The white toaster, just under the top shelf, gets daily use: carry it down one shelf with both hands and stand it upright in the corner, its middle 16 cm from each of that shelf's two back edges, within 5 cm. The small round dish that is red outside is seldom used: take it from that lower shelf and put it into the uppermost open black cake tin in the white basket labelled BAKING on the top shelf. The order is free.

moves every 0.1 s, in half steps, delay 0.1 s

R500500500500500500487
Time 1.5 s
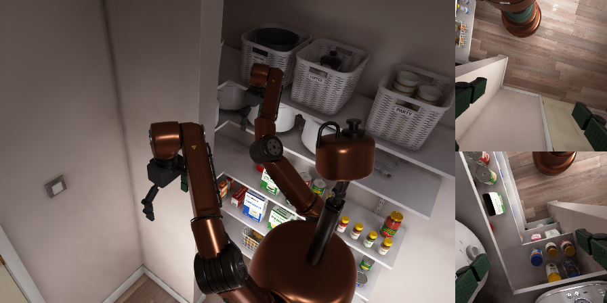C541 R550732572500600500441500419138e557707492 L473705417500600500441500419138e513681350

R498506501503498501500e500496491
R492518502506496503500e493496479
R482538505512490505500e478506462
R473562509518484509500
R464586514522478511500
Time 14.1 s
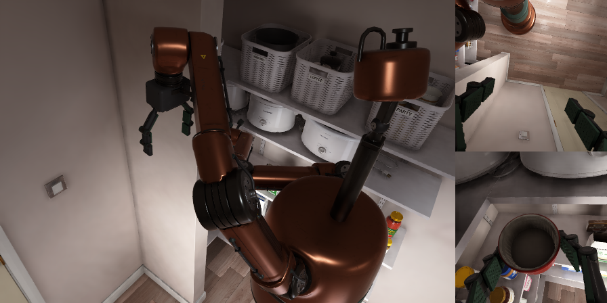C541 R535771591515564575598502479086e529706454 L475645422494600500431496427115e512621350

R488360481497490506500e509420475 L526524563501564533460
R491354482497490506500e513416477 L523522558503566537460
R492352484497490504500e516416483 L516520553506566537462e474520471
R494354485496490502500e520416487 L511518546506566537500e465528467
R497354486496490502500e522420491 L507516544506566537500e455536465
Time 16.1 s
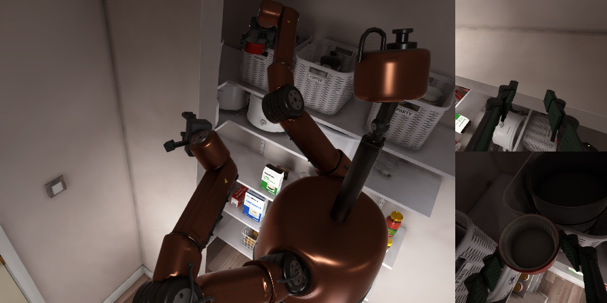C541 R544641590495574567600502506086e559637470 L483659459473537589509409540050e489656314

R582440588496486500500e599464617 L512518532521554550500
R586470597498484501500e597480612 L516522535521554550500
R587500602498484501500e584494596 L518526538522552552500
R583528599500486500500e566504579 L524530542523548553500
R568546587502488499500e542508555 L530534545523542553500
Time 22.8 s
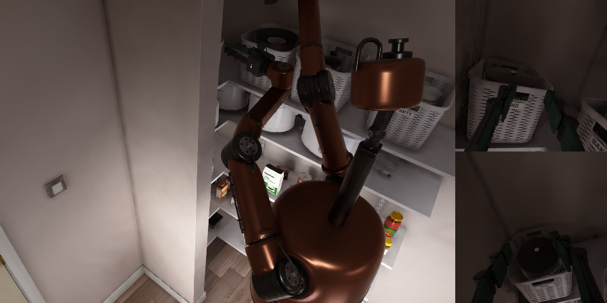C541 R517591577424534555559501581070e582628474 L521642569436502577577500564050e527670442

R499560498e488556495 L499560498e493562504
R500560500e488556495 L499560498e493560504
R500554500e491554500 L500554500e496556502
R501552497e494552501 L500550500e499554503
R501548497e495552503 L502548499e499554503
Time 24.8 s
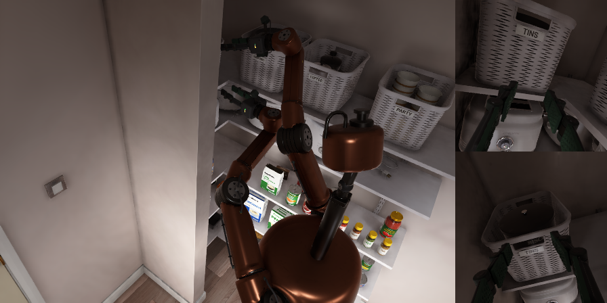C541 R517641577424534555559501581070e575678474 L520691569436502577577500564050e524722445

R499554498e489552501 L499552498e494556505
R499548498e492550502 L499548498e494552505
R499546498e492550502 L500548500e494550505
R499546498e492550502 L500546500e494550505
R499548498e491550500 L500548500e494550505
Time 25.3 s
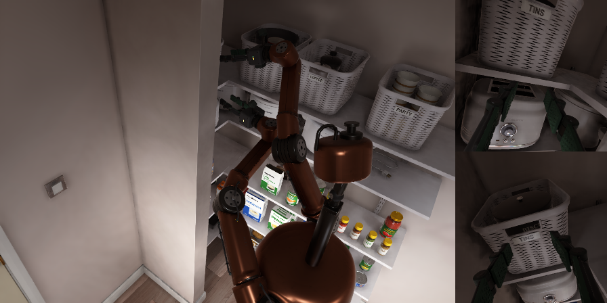C541 R516653577424534555559500581070e573690475 L520703569436502577577500564050e522734446

R499548498e492550502 L499546498e494550505
R499548498e490552503 L499548498e494552505
R500548500e491552505 L501546497e492552506
R500550500e488552504 L502548499e492554506
R500548500e488552502 L499548498e492552506
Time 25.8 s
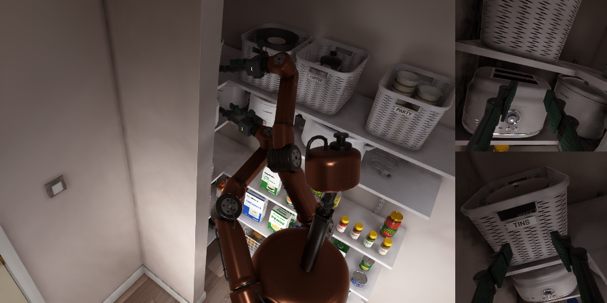C541 R516664577424534555559500581070e571702475 L520714569436502577577500564050e521746447

R502548499e486552503 L499548498e490552507
R501546497e488550502 L501546497e490552507
R501544497e488550504 L502544499e493550508
R501538497e493548508 L502540499e496546509
R502530499e495544512 L502530499e497540508
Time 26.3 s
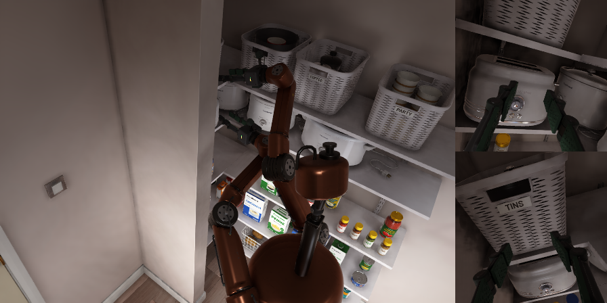C541 R516675577424534555559500581070e568714475 L520725569436502577577500564050e519758449

R503520496e494532510 L501520497e498530505
R504512498e494520505 L501512497e497520504
R503504496e495512503 L503506496
hold
hold
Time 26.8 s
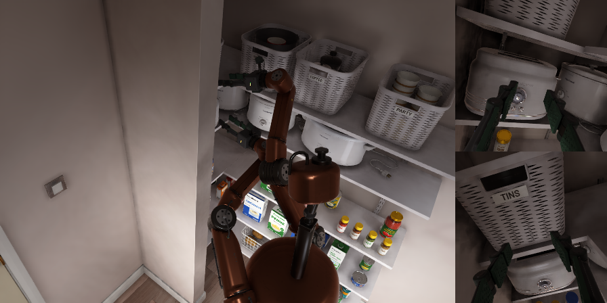C541 R517680577424534555559500581070e567721477 L521730569436502577577500564050e518764450

hold
hold
R501500497 L499500498
hold
R498510501e492512502 L497510499e497512504
R496524502e484530508 L496524502e495530507
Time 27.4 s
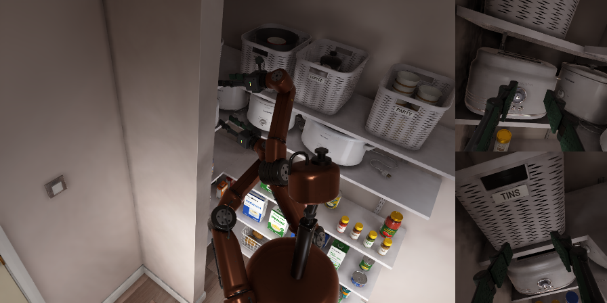C541 R517680577424534555559500581070e567721477 L521730569436502577577500564050e518764450

R493544504e474550511 L495544503e492548511
R491558505e471560508 L495556503e486560512
R495564503e467564506 L496564502e484564513
R497556499e472560508 L500556500500500500500e486560512
R499552498e478556509 L500552500e489556513
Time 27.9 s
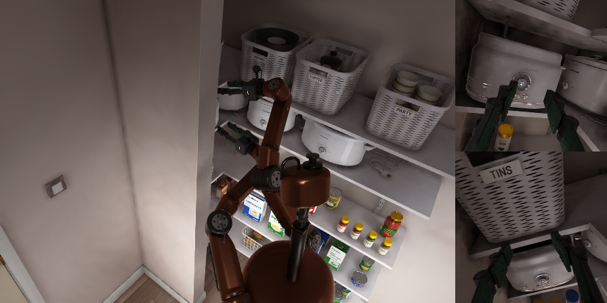C541 R516691578424534555559500581070e561732479 L520742569436502577577500564050e516775452

R500548500e483554511 L500548500e490554512
R500550500e481554512 L500550500e489556513
R499548498e481554512 L502548499e489554513
R501546497e481554512 L501546497e489554513
R504544495e481554512 L503544496e489554513
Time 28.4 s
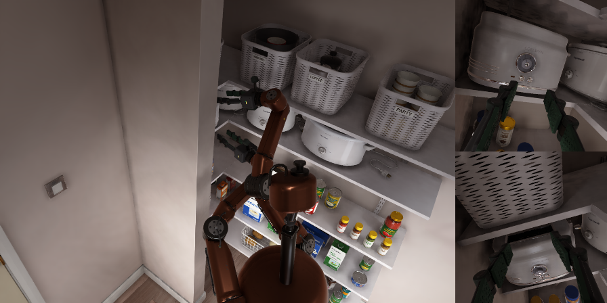C541 R515703578424534555559500581070e556745481 L520754570436502577577500564050e513788455

R506540495e485550515 L504538495e491550514
R506526495e492542515 L506526495e497540511
R506508495e498524513 L506510495
R506498495e501508506
hold
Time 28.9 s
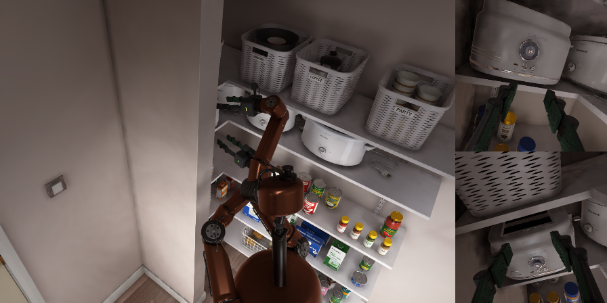C541 R517710577424534555559500581070e553755484 L520760569436502577577500564050e511798458

hold
R496504500500500500500
hold
hold
R502498499e511490486
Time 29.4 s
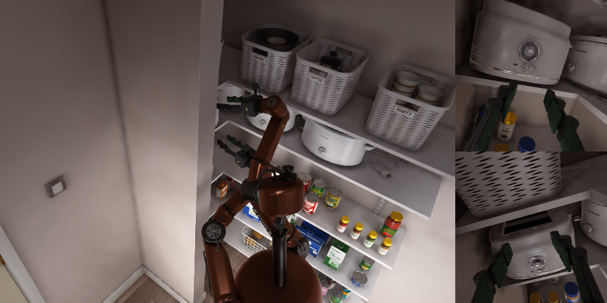C541 R517710577424534555559501581070e553755484 L521760569436502577577500564050e511798458

Re523478470
Re532472461
Re534472462
Re528480472
hold
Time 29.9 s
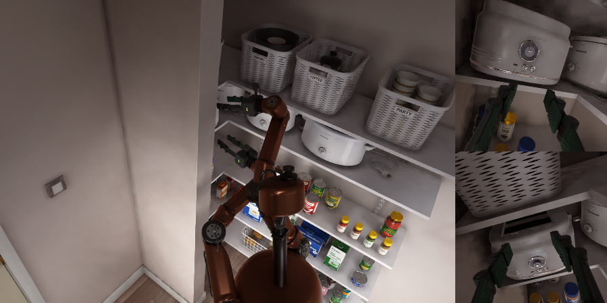C541 R517709577424534555559501581070e558751478 L521760569436502577577500564050e511798458

R499500498500500500500
hold
hold
hold
R496512505501500502497e481512503 L496502500
R488528511e462526509 L488506504
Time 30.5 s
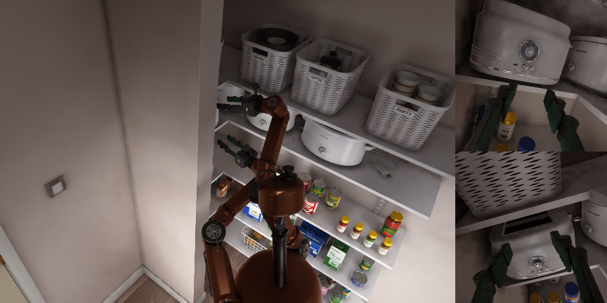C541 R517709577424534555559501581070e560750476 L521760569436502577577500564050e511798458

R476550519504498503500e438546514 L468512512501498502500
R467566524505496504500e431552511 L449514520
R464574530506496508500 L446514521502496499500
R463572528505496506500 L453510518
R466556526505498504500 L459508521500498500500
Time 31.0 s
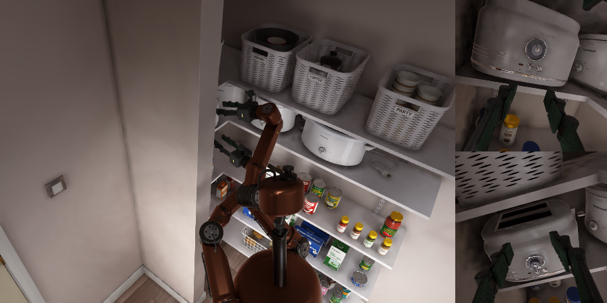C541 R512721581422530555557500582067e547759478 L513762572435501576576500565050e509800458

R467536524 L457506527
R468516521501500502500 L465504527
R473500517 L475500522
R478488514 L486498516
R481482512 L489496513
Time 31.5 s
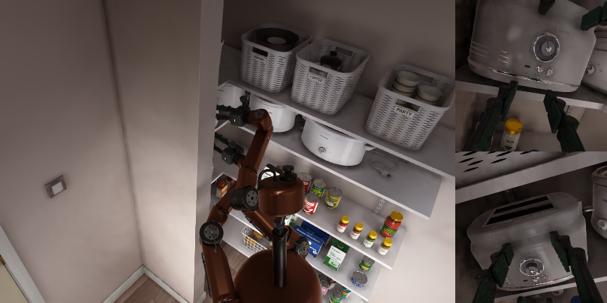C541 R504729587421527555557500582067e542764480 L504764578434502575575500566050e509801458

R480480513 L491496509
R480480513 L492496506
R477480512 L497496504
R475484513 L498496501
R480488513
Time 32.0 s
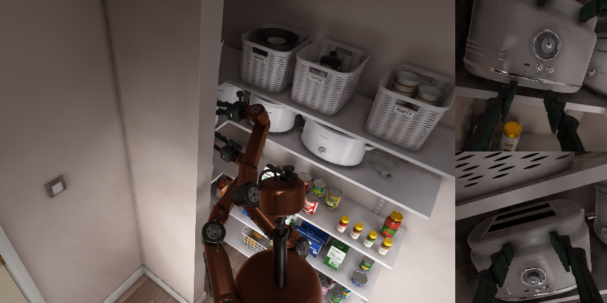C541 R500724590421527555557500582067e544763485 L503763580434501575575500566050e511801459

R482492509 L497498499
hold
hold
hold
hold
hold
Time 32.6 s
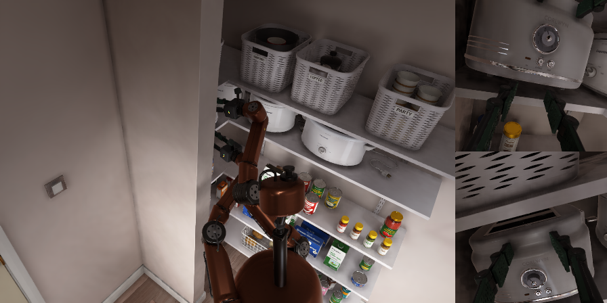C541 R498722592421526555557500582067e545763487 L502762580434501575575500566050e511801459

hold
L497500499
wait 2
Re509490495
R495502503e523476484
Re534466474
Re540460473
Re543460473
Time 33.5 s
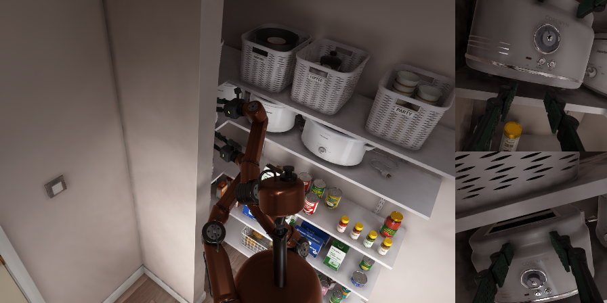C541 R497722592421526555557500582067e548759485 L502762580434501575575500566050e511801459

R496504500e541464479
R496504500500498500500
hold
hold
hold
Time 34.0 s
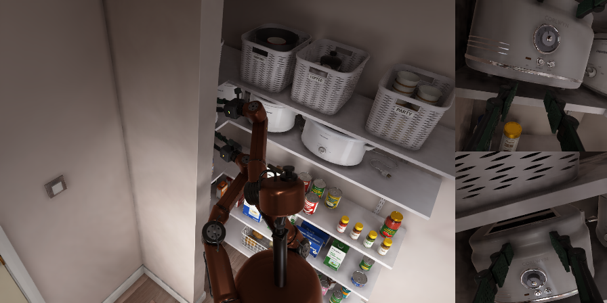C541 R498722592421526555557500582067e555753480 L502762580434501575575500566050e511801459

R489500506
R484498508e491510518
R480496510e486514525 L494500505
R480496510e486514525 L488502511
L481502519
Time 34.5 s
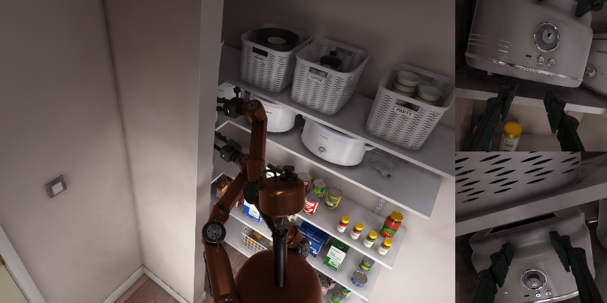C541 R496721593421526555557500582067e554754482 L502762580434501575575500566050e511801459

L477504525
R490506503 L474502527
L475502526
L478502523
R492506502 L484504517
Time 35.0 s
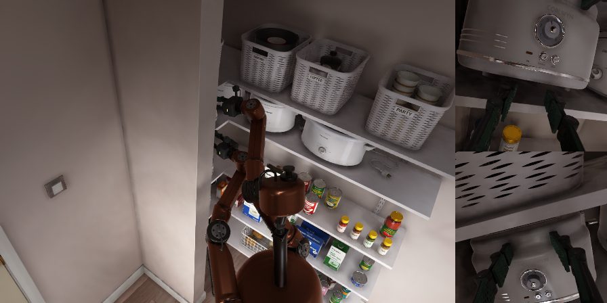C541 R495720593421526555557500582067e553755484 L497763585434502575575500566050e516801460

L489502510
hold
hold
hold
hold
L496500502500502500500
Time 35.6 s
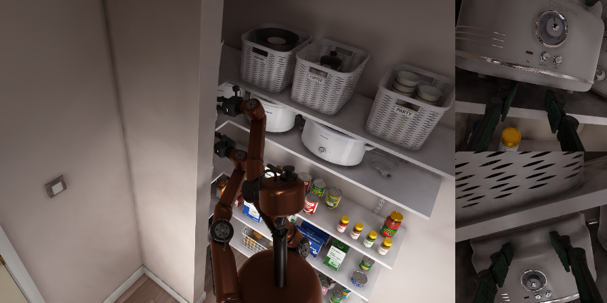C541 R495720593421526555557500582067e553755484 L495763588434501575575500566050e519801461

hold
L496500502500504500500
R496510500
R500514496500500500500e484512495 L496502500
R507518492e472520490
